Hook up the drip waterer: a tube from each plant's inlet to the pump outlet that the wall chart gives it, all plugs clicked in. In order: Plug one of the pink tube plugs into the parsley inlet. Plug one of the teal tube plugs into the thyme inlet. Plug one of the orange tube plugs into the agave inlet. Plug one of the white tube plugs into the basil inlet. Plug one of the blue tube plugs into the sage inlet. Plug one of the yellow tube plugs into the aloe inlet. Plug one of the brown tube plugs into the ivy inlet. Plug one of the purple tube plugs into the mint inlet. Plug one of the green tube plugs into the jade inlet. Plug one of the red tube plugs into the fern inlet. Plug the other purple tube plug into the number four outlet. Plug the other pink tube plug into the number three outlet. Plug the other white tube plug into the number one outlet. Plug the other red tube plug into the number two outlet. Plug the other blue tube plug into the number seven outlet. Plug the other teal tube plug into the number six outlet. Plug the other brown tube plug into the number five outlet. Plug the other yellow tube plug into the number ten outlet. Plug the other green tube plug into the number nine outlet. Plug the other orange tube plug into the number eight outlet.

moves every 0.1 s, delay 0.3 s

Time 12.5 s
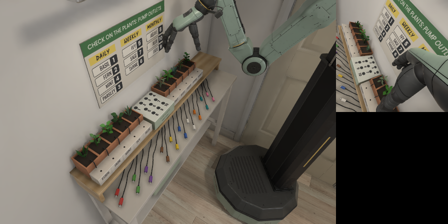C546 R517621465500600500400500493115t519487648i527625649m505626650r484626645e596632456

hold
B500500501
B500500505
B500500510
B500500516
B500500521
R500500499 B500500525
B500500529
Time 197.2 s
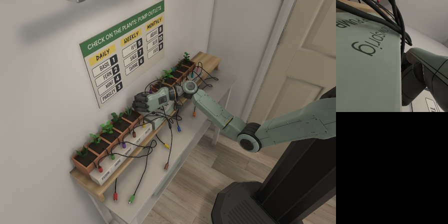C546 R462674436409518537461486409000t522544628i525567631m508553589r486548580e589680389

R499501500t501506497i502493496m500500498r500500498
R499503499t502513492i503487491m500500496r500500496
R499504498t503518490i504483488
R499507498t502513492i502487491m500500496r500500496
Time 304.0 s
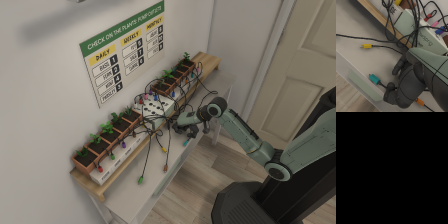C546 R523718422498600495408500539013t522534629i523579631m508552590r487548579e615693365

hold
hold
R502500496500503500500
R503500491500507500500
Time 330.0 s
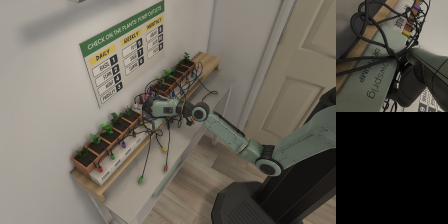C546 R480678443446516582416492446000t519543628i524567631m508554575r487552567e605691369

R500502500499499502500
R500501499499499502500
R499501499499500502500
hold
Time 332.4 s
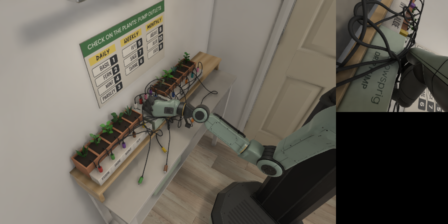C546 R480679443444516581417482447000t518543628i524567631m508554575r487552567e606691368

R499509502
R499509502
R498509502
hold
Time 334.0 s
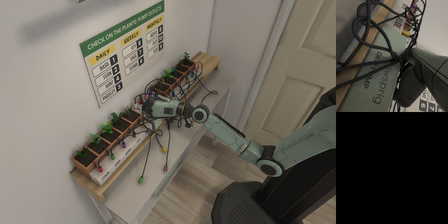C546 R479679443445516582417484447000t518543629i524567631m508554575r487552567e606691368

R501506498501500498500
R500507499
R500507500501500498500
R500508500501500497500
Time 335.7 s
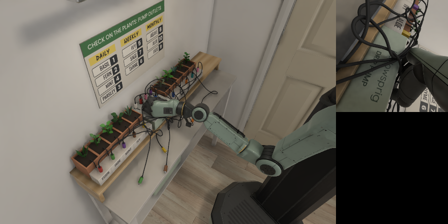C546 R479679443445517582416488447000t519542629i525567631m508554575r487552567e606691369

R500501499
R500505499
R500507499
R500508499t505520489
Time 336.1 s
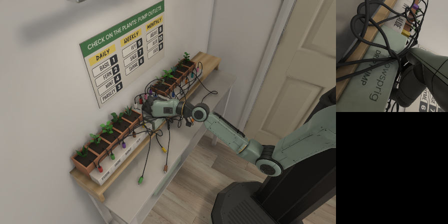C546 R479679443445517582416488447000t520542629i525567631m508554575r487552567e606691369

R500506500t505515492i503487491m500499504r500498503
R500503500t504504497i500498496m500499507r500498506
R500502500t503497500i499506499m500499511r500496509
Rt503496500i498508500m500500507r500497508
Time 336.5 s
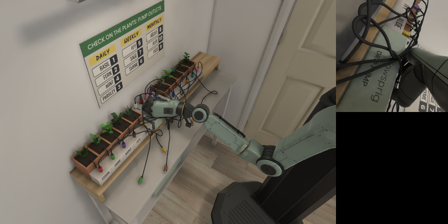C546 R479679443445516582416487447000t519542629i525567631m508554575r487552567e606691368

Rt502496500i498507500m500500503r500499506
R501501498t501497500i499503500m500500504
R502499497t501498500
R503498495t501497500i500501500m500500502r500500501
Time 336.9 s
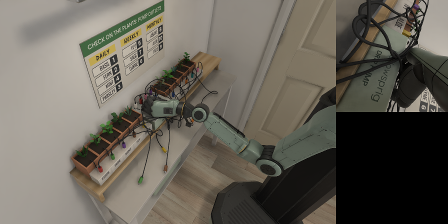C546 R479679443445517582416488447003t522540629i525572630m508553586r487548576e606691368

R506496491t501494500i500503500m500500501
R508492487498500500500t500494500
R509482484494501499500t500495500i499503500
R510474482491502497500
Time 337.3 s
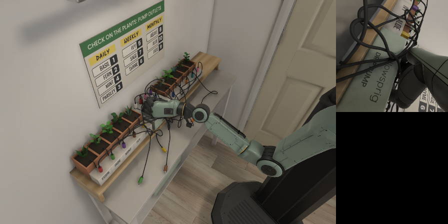C546 R480679442445517582416488447008t523537628i524575630m508553589r487548579e607691368

R510467479487504496500t500502500
R509463475483505495500t499503500
R510466469480506494500i500499500
R511473463478506494500
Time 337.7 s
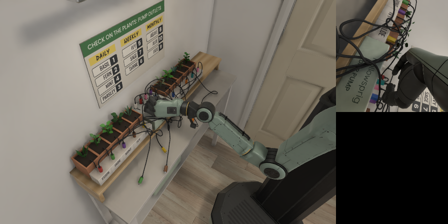C546 R484672435447524581415486449016t523531628i523579630m508553590r487548580e608692366

R512485458478506493500
R511497456479506493500
R509509458479506494500
R508518461479506493500
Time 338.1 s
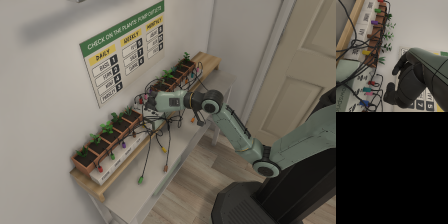C546 R489659421456551574410479461013t522533628i523579630m508553590r487548580e600690367

R508526465479506493500
R507533468479505494500
R506538472479505494500
R505541475479505493500
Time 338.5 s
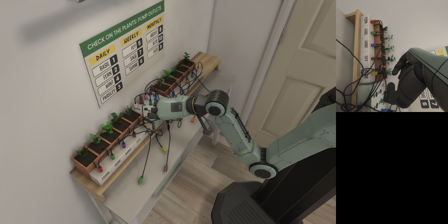C546 R495663402468575557405478476013t522534628i523578630m508553590r487548580e595688364

R504544479478505493500
R504547482478506493500
R503549486478506494500
R502551489478506494500
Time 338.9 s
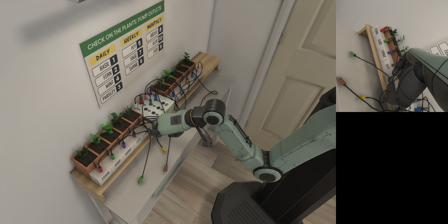C546 R498680388480592533402482491013t522534628i523578630m508553590r487548580e599690361

R501549493479506495500
R501544496482505495500
R501533498486503496500
R500520500492502498500
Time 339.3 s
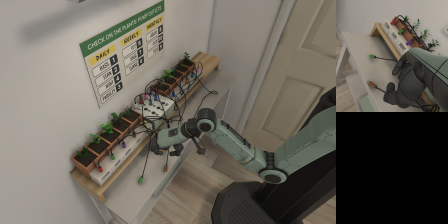C546 R500703380492600501400492505013t522534628i523578630m508553590r487548580e605692361

R500509500496501500500
hold
hold
R500500499504501500500
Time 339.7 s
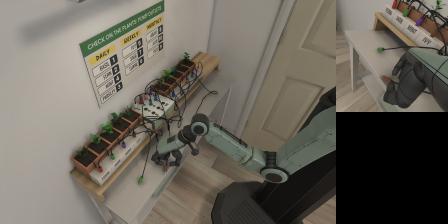C546 R500717378498598480401500511013t522534628i523578630m508553590r487548580e607692362

R499500499508501499500
R498501498512500498500
R498503497515500498500
R498504497513501499500
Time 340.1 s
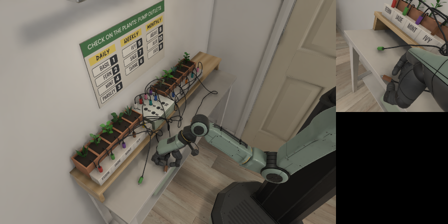C546 R500718378498598481401500512013t522534628i523578630m508553590r487548580e608692361

R499505498508501499500i500498500
R500505499504500499500t500504500i500495500
R500504500
R500502500t500504500i500495500
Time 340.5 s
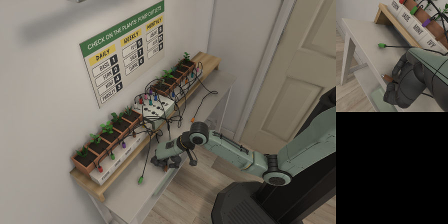C546 R500719377500600500401500513013t522534628i523578630m508553590r487548580e608693359

R500501500i500495500
Rt500502500i501495500
Rt500502500i501495500
Rt500501499i500497498
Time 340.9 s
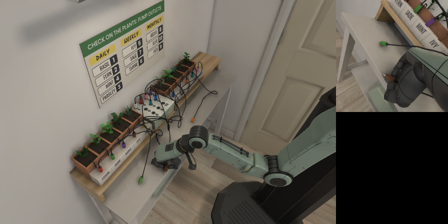C546 R500721377501600504401500513007t522537628i524573631m508553590r487548580e608693358

Rt501508496i501492495m500500497r500501497
R500499500t502515492i503486491m500499496r500500496
R500497501t502517491i503485491
R500494502t503518491i503485492m500500496r500500497
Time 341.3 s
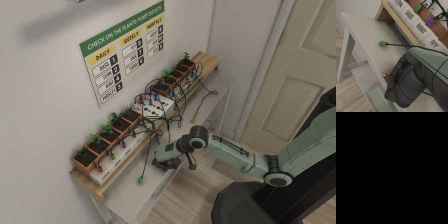C546 R499721377501600503401500513004t522538629i524569631m508553590r487548580e608693358

R500493502i501486494m500500496r500500497
R500493502t504518491m500500496r500500497
R500495502m500500496r500500497
R499497501t505519490m500500496r500501497
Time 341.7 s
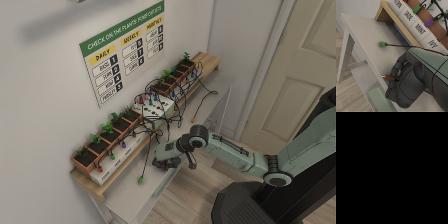C546 R499720378501600503401500513000t521540627i526566628m508552585r487548576e608693358

hold
Rm500501497r500501497
hold
R501499500
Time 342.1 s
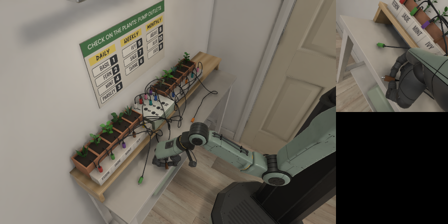C546 R499718379501600503401500513000t520540628i527565629m508552580r487549572e607692359

R501493499502499501500m500501499r500502499
R502485499505498502500
R504472499510496503500
R504461500514494504500
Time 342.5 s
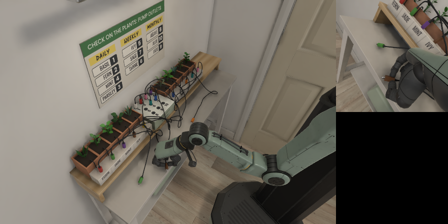C546 R499717379501600503401500513000t520540628i527565629m508553577r487550569e607692359

R503455504516492505500t506519489r500500499
R501453508517492505500t506517491i500489495
R498454513517492505500t506514493i499491497
R496455517517492505500t505512494i498493497
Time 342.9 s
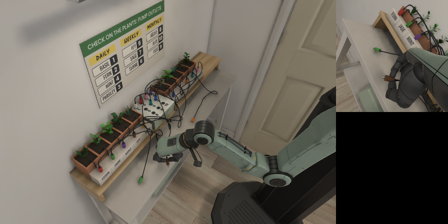C546 R500706379495598517400494506000t520540628i527565629m508554576r487552568e607692358

R494457522518492506500t505511495i499494498
R491458527519492506500t503513494
R489461530519492506500t503518490i503487493r500500501
R487463533519492506500t503519489i503485491
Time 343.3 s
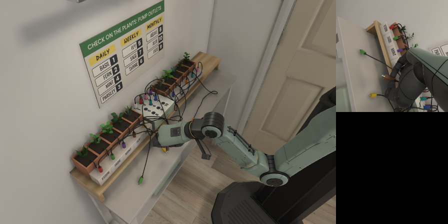C546 R499685385483590541401486491001t523540629i525566630m508554576r487552567e603691358

R486468536518492506500t503520489i501482489
R485473538518492506500i499481489
R484481540518492507500i503482490r500500499
R483488541518492507500
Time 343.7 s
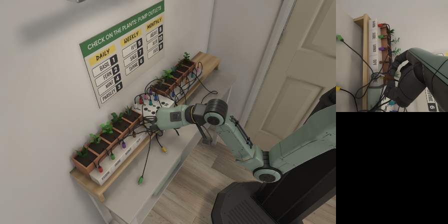C546 R494666399469573561405482474000t524541628i529567631m508554576r487552568e597689361

R484500541518492506500
R485513538517492506500
R488528529516492506500
R491536521516493506500
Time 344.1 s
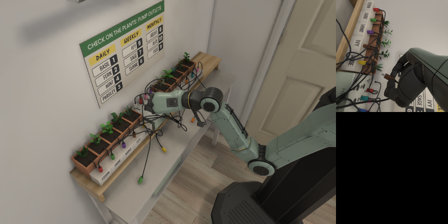C546 R486656418455550574411483457000t524541628i525567631m508554576r487552567e595688368

R496532512512495505500t500519491i503481488
R500522505507497503500
R501512501
R500504500501499501500
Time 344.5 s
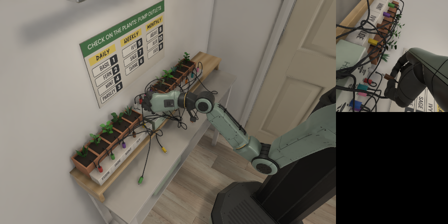C546 R480665432443527577418488444000t524541628i525567632m508554576r487552567e602690369

hold
hold
hold
hold
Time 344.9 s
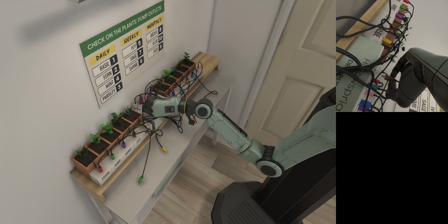C546 R479670433440520577420489441000t521542628i525567631m508554576r487552567e606691368

R500500499
hold
R499501499
hold
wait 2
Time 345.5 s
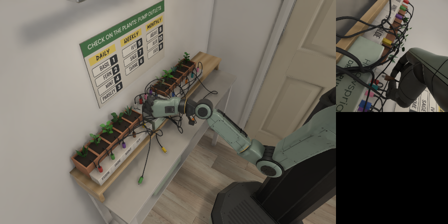C546 R479671433440520577420489440000t521542628i525567631m508554576r487552567e606691368

R501499500
hold
R500500500
hold
hold
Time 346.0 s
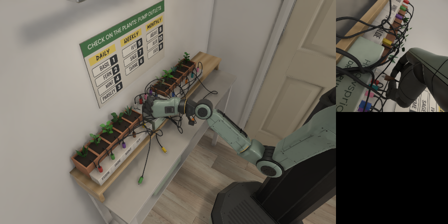C546 R479671433440520577420489440000t521542628i525567631m508554576r487552567e606691367

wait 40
R499502500499500501500
R498504501498500502500
R496506502497500503500
R495507503496500504500
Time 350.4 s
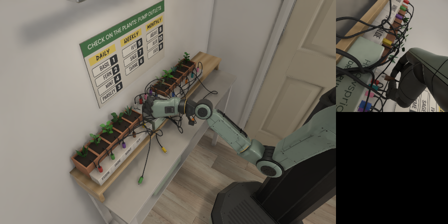C546 R479671433440520577420489440000t521542628i525567631m508554576r487552567e606691368

R493506504497500503500
R492504504
R493504503
R495503503
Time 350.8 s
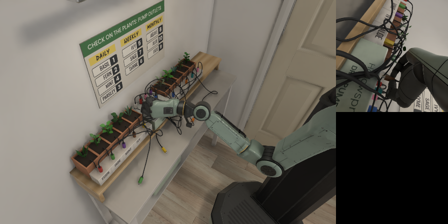C546 R477674434439521576421482441000t521542628i525567631m508554576r487552567e606691368

R497505501
R499507500
R499508499
R499509500500500500500
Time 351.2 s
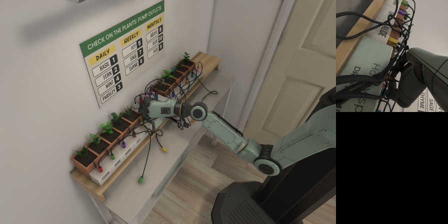C546 R474675435439521576421482441000t521542628i525567631m508554576r487552567e604690369

R500510500
R500511500
hold
hold
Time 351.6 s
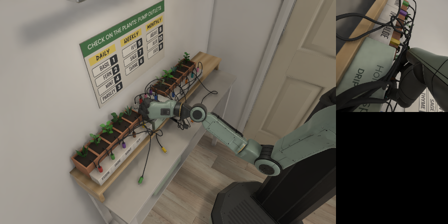C546 R474676435438520576421481441000t519542628i525567631m508554576r487552567e604690369

hold
R499508501
R499506501
R500502501
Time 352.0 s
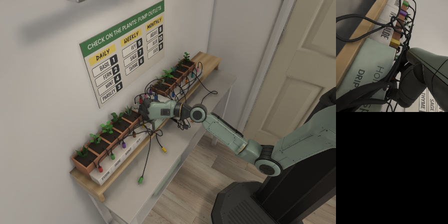C546 R474677435438520576421481441000t519543628i525568631m508554576r487552567e604690369

R500498500
R500494500500500500500
R501491499
R502489498
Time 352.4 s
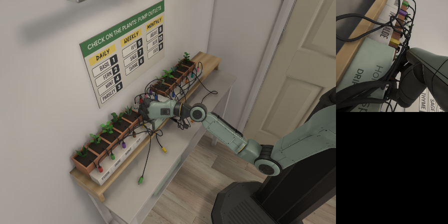C546 R474676435438521576421481441000t520542628i525567631m508554576r487552567e604690369

R502489498
R502491498
R501494499
R501497499
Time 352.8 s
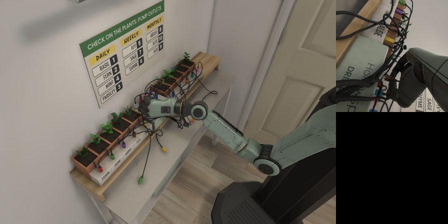C546 R475672434438521576421481441000t520542628i525567631m508554576r487552567e603690369

hold
R500500500
hold
hold
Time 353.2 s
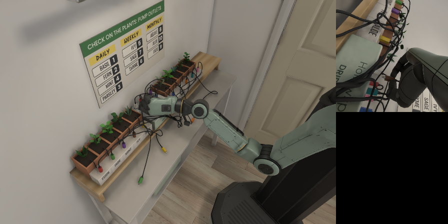C546 R475670434438521576421481441000t520542628i525567631m508554576r487552567e603690369

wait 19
R500502500
R499504501
R498506502
R497507502499500501500
R498508501
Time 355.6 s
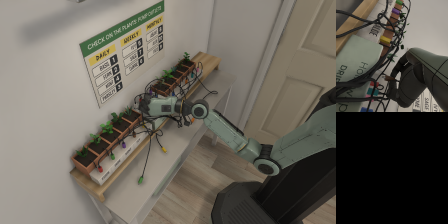C546 R475671434438521576421481441000t520542628i525567631m508554576r487552567e603690369

R498508501
R499505501
R500502500
R500501500
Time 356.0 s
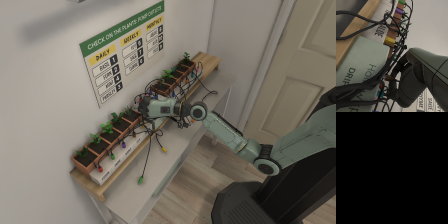C546 R474674435438521576421480442000t520542628i525567631m508554576r487552567e603690369

hold
hold
hold
R500501500
R500503500
